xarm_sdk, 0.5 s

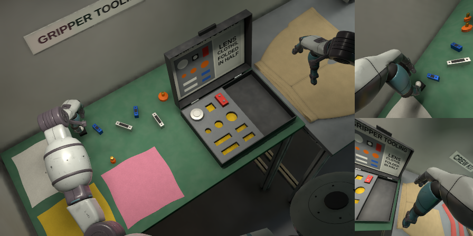R 705 -201 328, 0 0 -100, 100 0 0, 119, tips 21 -14 152, 30 130 154, 6 130 155. L 856 668 95, -1 -1 -100, -97 23 1, 46, tips 21 -25 153, 30 -92 154, 6 -91 154. Base. Camera -17 433 1490, 48 -10 -87, -27 -96 -4
right.set_servo_cartesian([705.4, -200.9, 328.0, 180.0, 0.0, 90.0])
right.set_gripper_position(850)
right.move_thumb(21.3, -13.5, 151.9)
right.move_index(30.0, 129.5, 153.6)
right.move_middle(5.7, 130.2, 154.5)
left.set_servo_cartesian([855.8, 667.9, 95.2, 179.6, -0.4, -103.3])
left.set_gripper_position(330)
left.move_thumb(21.4, -24.8, 153.4)
left.move_index(30.2, -91.6, 154.4)
left.move_middle(6.0, -91.2, 154.4)
base.move(0.0, 0.0, 0.0)

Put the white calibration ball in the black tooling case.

right.set_servo_cartesian([705.2, -201.1, 328.0, 180.0, 0.0, 90.0])
left.set_servo_cartesian([859.4, 673.6, 87.6, 180.0, 0.0, -102.7])
left.set_gripper_position(329)
left.move_thumb(21.5, -24.5, 153.4)
